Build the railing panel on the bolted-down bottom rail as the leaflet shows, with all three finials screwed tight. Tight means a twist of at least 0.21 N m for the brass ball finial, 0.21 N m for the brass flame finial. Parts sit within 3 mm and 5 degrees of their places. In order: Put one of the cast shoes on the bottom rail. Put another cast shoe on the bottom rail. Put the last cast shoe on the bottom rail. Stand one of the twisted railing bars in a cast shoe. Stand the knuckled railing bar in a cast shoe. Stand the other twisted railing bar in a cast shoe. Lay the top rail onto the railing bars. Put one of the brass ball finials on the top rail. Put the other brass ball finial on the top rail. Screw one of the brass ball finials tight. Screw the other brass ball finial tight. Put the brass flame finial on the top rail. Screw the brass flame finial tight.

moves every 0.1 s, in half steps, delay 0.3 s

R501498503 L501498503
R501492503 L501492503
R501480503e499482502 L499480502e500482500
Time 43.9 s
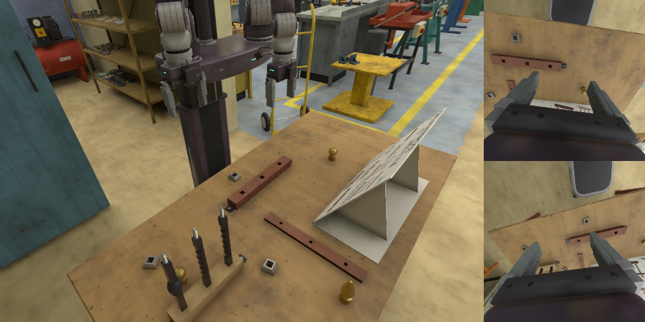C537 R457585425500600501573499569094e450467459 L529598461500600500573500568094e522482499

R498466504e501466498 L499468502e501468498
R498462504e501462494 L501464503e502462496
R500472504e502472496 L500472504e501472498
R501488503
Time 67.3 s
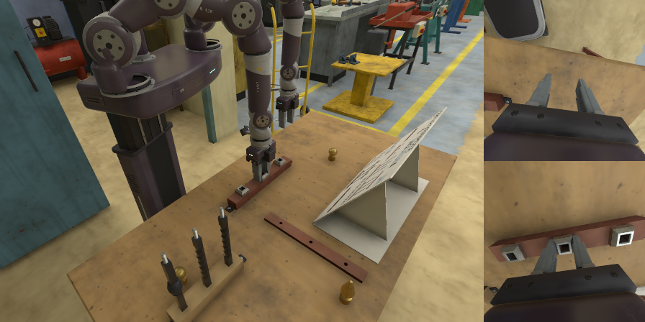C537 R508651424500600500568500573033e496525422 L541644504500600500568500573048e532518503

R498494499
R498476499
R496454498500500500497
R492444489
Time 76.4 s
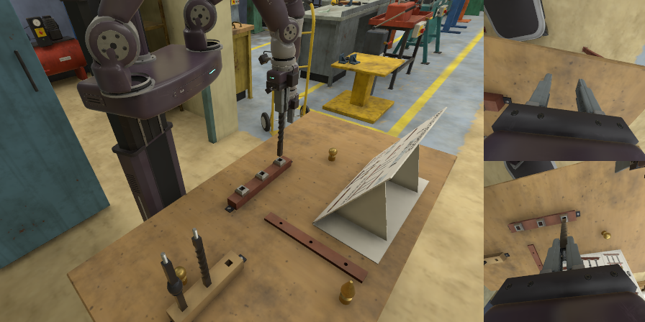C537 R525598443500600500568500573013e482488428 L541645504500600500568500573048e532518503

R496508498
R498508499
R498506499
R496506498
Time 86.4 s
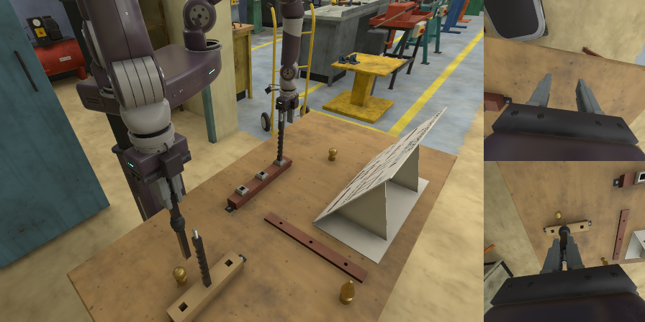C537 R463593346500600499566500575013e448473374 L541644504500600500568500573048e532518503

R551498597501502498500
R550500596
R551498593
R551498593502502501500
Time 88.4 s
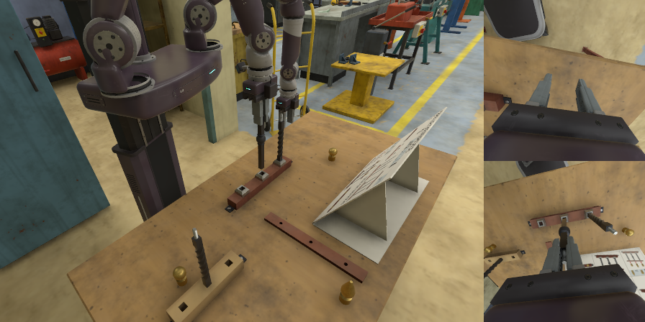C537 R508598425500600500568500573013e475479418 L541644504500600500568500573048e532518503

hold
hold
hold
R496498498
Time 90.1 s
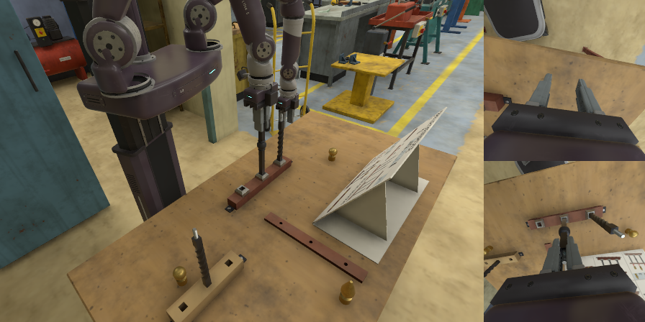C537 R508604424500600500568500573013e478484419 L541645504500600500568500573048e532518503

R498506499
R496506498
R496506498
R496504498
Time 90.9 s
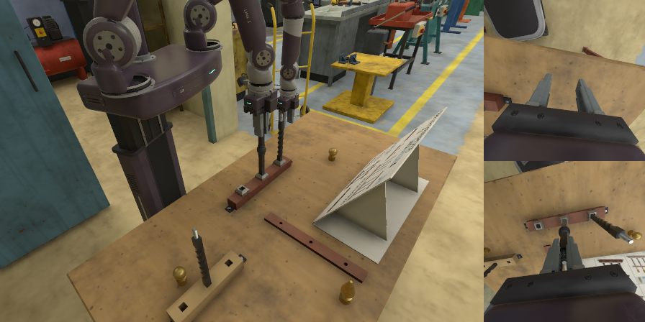C537 R508608424500600500568500573013e480487419 L541645504500600500568500573048e532518503

R496506500
R496506500
R496506498
R496506498
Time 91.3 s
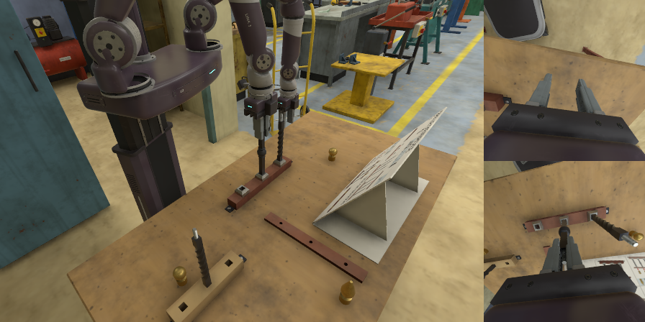C537 R508610424500600500568500573013e482489419 L541645504500600500568500573048e532518503

R496506498
R498506499
R498504499
R496496498
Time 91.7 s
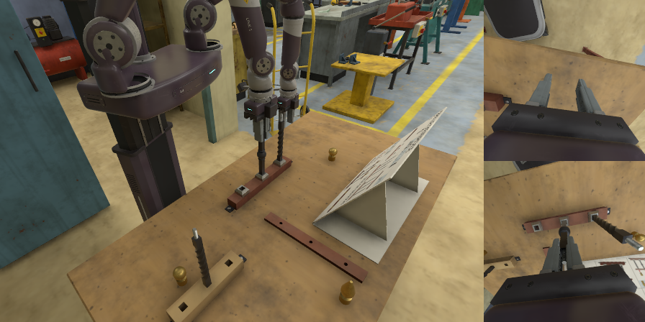C537 R508613424500600500568500573013e483491419 L541645504500600500568500573048e532518503

hold
hold
hold
hold
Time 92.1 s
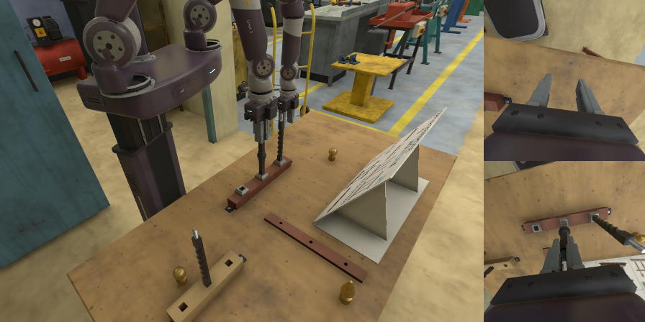C537 R508614424500600500568500573013e483491419 L541645504500600500568500573048e532518503

hold
R496498498500500500520
hold
hold
hold
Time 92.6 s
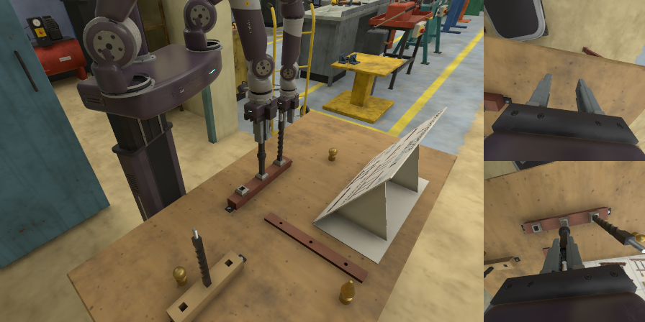C537 R508614424500600500568500573013e483491419 L541645504500600500568500573048e532518503

hold
hold
R498498499
R498482499
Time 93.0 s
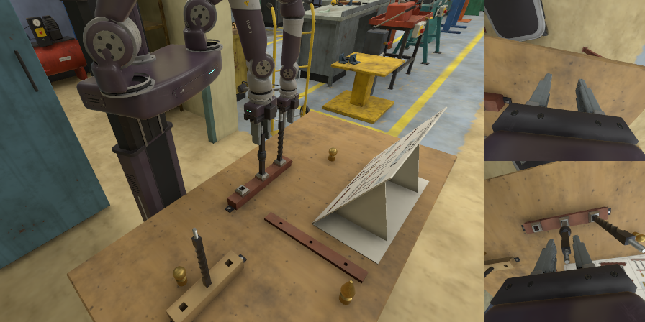C537 R508613424500600500568500573033e483491419 L541645504500600500568500573048e532518503

R498460499
R496440500
R495430497500500500503
R492432485
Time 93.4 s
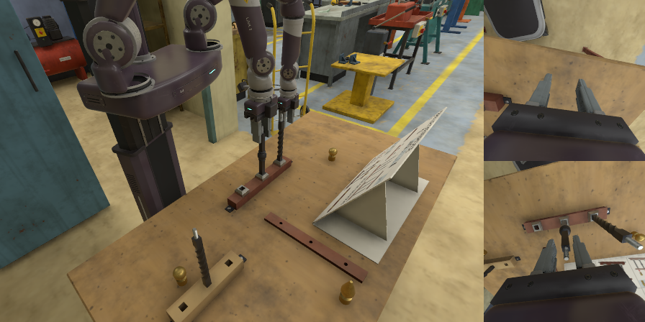C537 R508609424500600500568500573033e481488419 L541645504500600500568500573048e532518503

R484440468
R474454443
R462468422497502501503
R457482409
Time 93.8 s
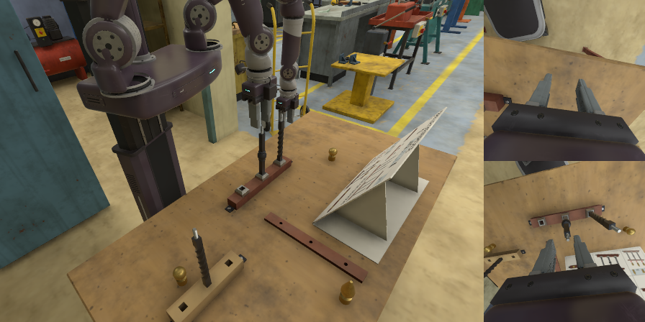C537 R507595421500600500568499573036e472477416 L541645504500600500568500573048e532518503

R456490406
R456496406
R454498405
R454500405
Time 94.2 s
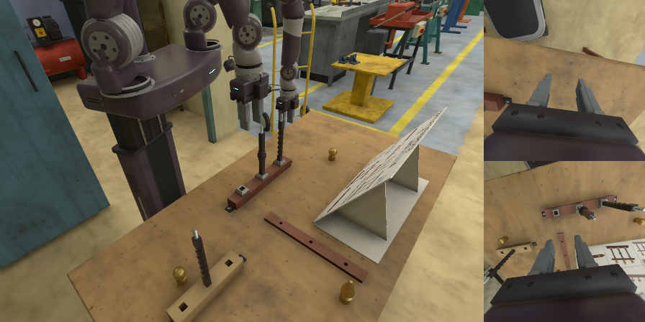C537 R498590403500600500569500573039e465472405 L541645504500600500568500573048e532518503

R454502405
R454504405
R454504405
R454504405
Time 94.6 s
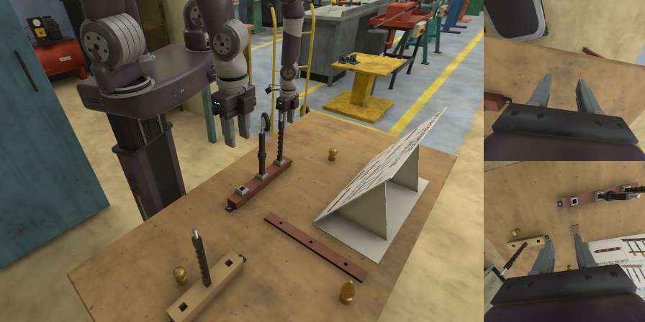C537 R489590383501600501569499573039e460470394 L541645504500600500568500573048e532518503

R454504405
R454506405
R454508405
R457512404
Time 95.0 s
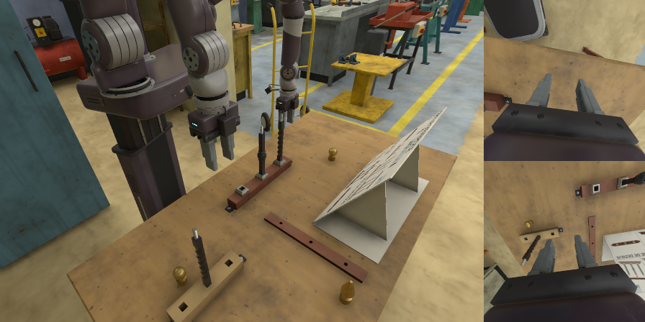C537 R480591363501600501569499573039e455472383 L541644504500600500568500573048e532518503

R458516407
R465516419
R473516436
R482512463
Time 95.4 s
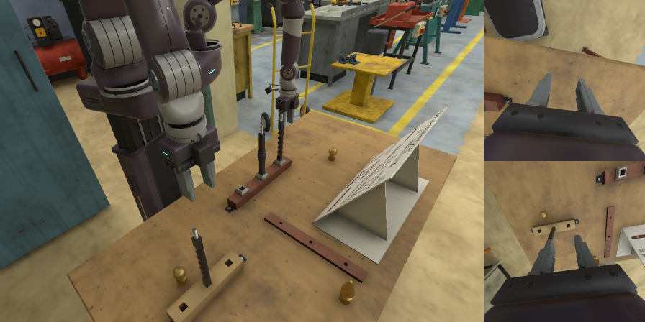C537 R471594343501600501569499573039e451476370 L541644504500600500568500573048e532518503

R492504485
R496500498497500501500
hold
hold
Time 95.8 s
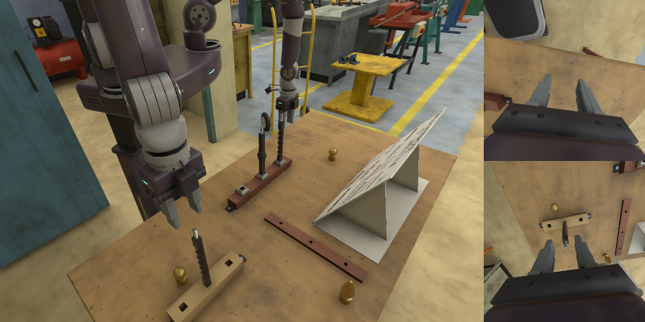C537 R468597333501600501569499573039e450479365 L541644504500600500568500573048e532518503

R513524486
R526550477
R519560483
R507558494500500500494
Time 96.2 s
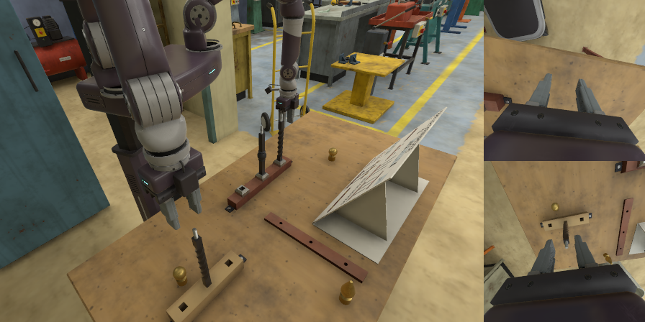C537 R469599332500600500568500573039e451481363 L540644504500600500568500573048e532518503

R499546502
R496532503
R496516503
hold
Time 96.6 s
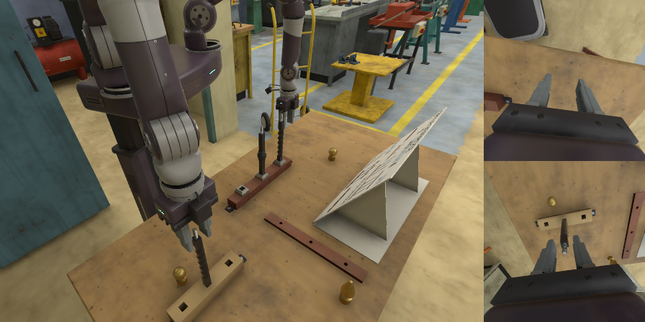C537 R472611330500600500568500573033e456491357 L541644504500600500568500573048e532518503

hold
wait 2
R497498501500500500466
hold
hold
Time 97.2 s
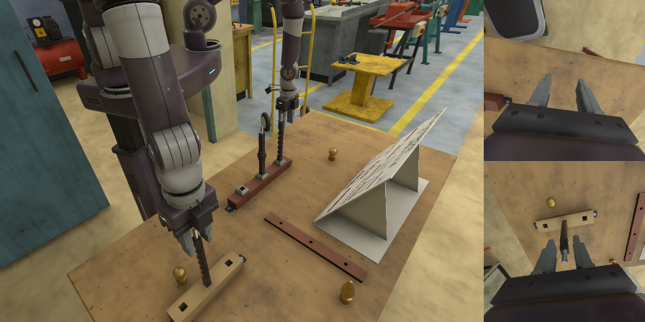C537 R472613330500600500568500573033e456493356 L541644504500600500568500573048e532518503

hold
R499490502
R499472502
R498454499
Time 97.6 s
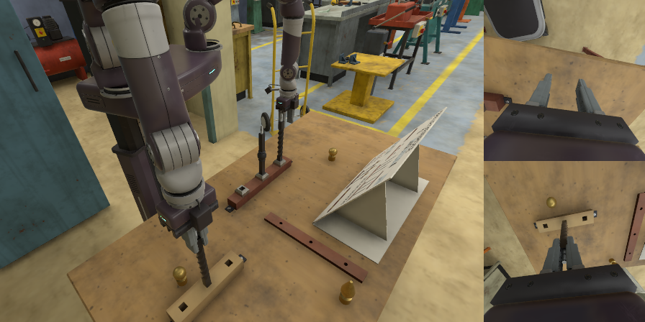C537 R472613330500600500568500573013e456493356 L541644504500600500568500573048e532518503

R497438501
R503434517
R510436545
R516446569
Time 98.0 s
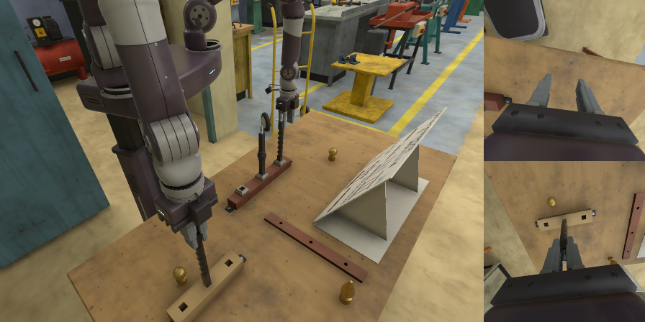C537 R472607330500600500568500573013e454486360 L541644504500600500568500573048e532518503

R519466586
R522482594
R523492597
R523496597
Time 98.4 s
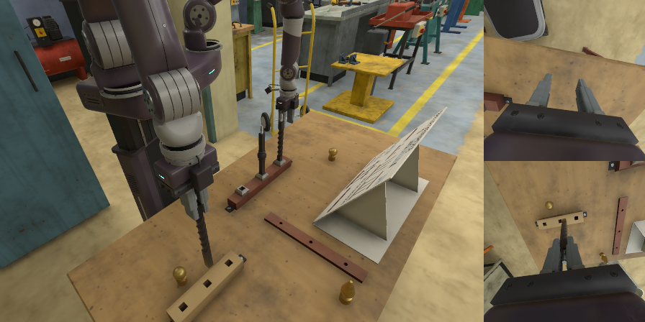C537 R474594341500600499569501573013e454476372 L541644504500600500568500573048e532518503

R520498598
R520500598
R523502597501500498500
R523504597
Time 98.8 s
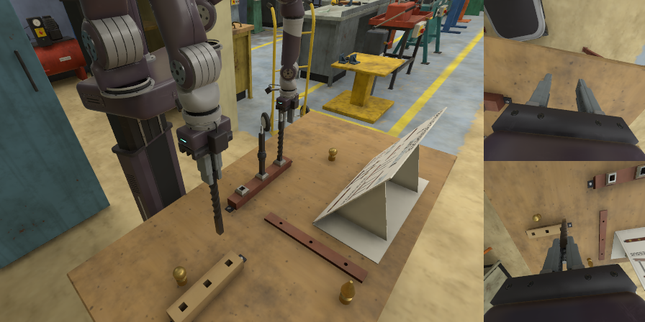C537 R480593362500600499568501573013e457473383 L541644504500600500568500573048e532518503

R521504596503498499500
R521506596
R521510596
R518514588
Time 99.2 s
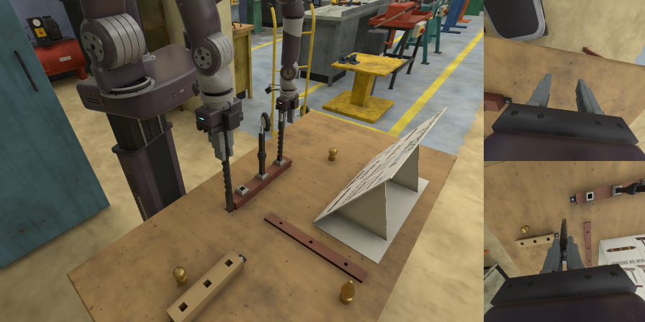C537 R485594383500600499568501573013e461472395 L541644504500600500568500573048e532518503

R515514571
R509510546
R501504521
R498500504
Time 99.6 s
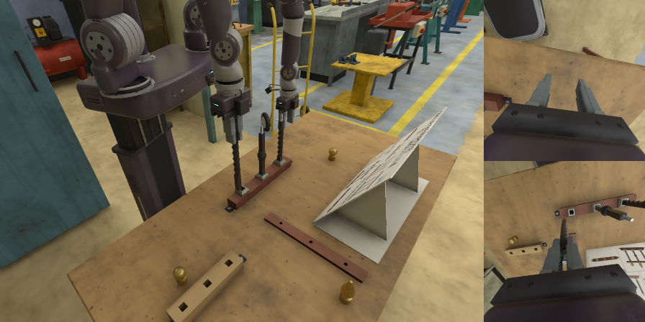C537 R490597402500600499568501573013e466474406 L541644504500600500568500573048e532518503

hold
hold
R497500501
R497504501
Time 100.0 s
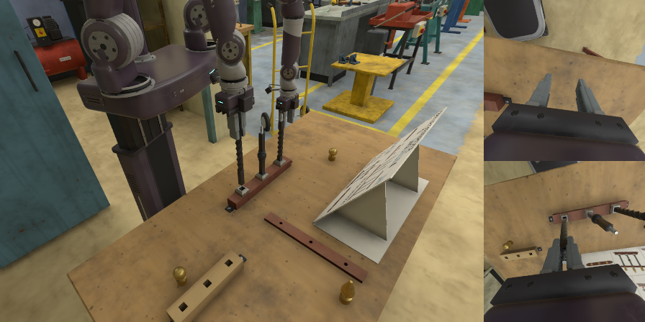C537 R491598406500600500568500573013e467475407 L541644504500600500568500573048e532518503

R498506499
R498506499
R498508499
R497508501
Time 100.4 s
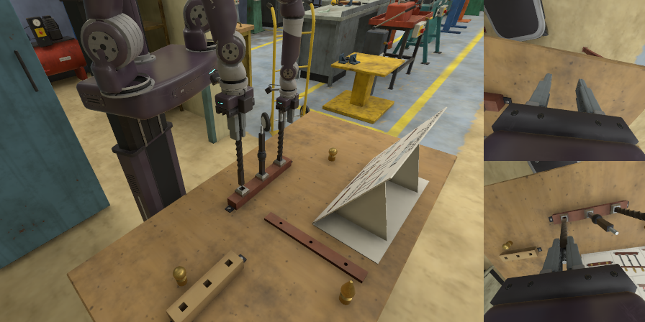C537 R491599406500600500568500573013e468476407 L541645504500600500568500573048e532518503

R497506501
R496506498
R496508498
R498508499
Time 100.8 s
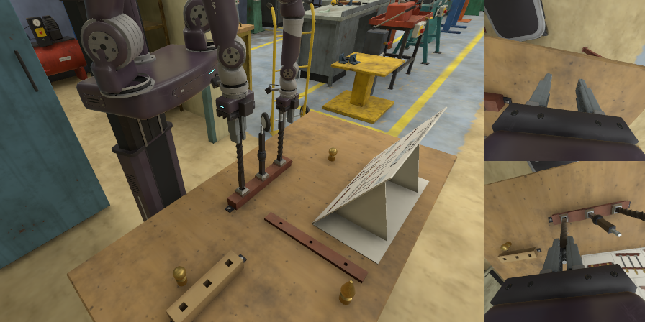C537 R491601406500600500568500573013e470478407 L541645504500600500568500573048e532518503

R498506499
R498506499
R497506501
R496506500
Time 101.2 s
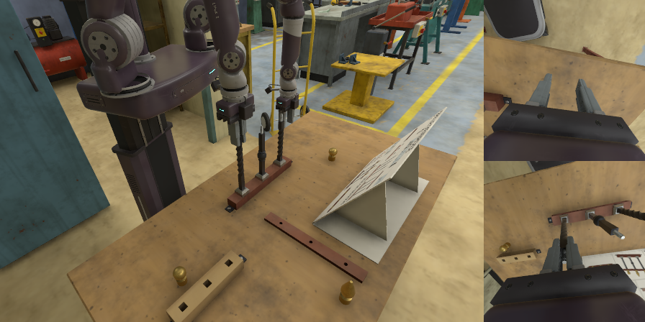C537 R491604406500600500568500573013e472480407 L541644504500600500568500573048e532518503

R496508498
R498508499
R498506499
R498506499
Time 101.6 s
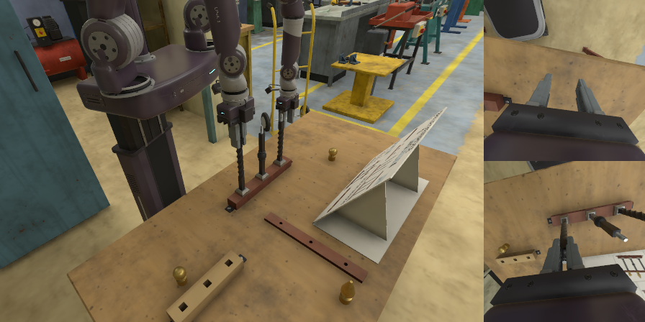C537 R491606406500600500568500573013e473481407 L541645504500600500568500573048e532518503

R496506498
R496508498
R498508499
R498506499
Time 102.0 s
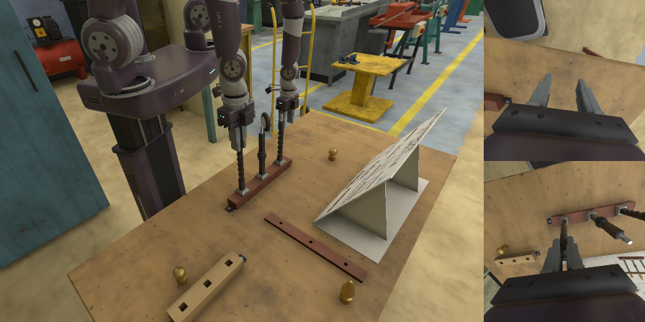C537 R491608406500600500568500573013e475483407 L541645504500600500568500573048e532518503

R496506500
R496508500
R498508499
R498506499
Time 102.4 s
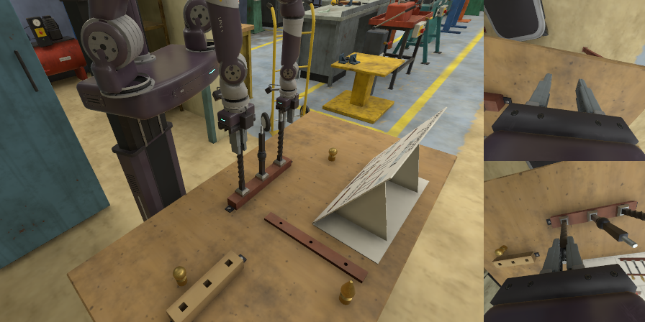C537 R491611406500600500568500573013e476485407 L541645504500600500568500573048e532518503

R498506499
R498506499
R496504500
R496496498
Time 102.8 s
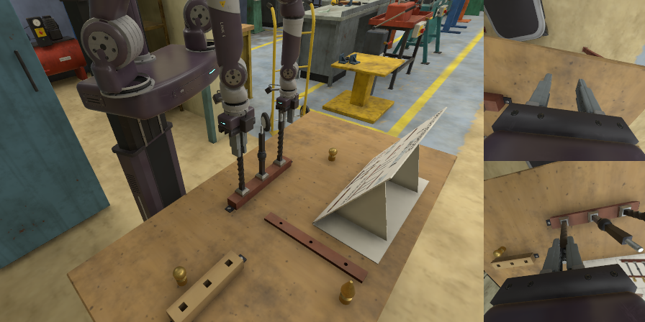C537 R491613406500600500568500573013e478487407 L541645504500600500568500573048e532518503

hold
R498498499
hold
hold
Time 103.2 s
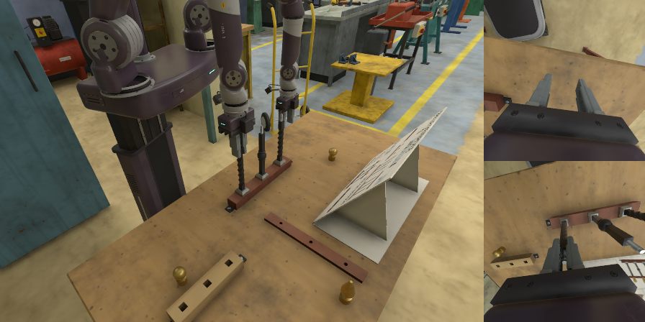C537 R491613406500600500568500573013e478487407 L541645504500600500568500573048e532518503

hold
R496498498500502500520
hold
hold
